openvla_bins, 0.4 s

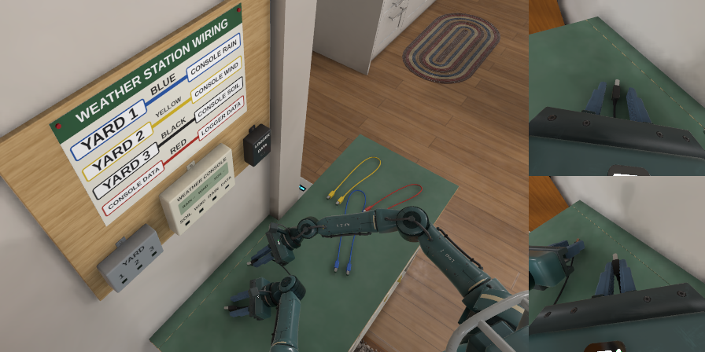R -25 272 1376, -77 55 31, -30 -75 59, 12. L -90 398 1315, -81 37 45, -1 -78 63, 37. Base. Camera 1304, -1 -62 -79

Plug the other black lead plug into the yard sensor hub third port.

128 128 128 128 128 128 0 128 133 134 128 128 128 87 128 128 128
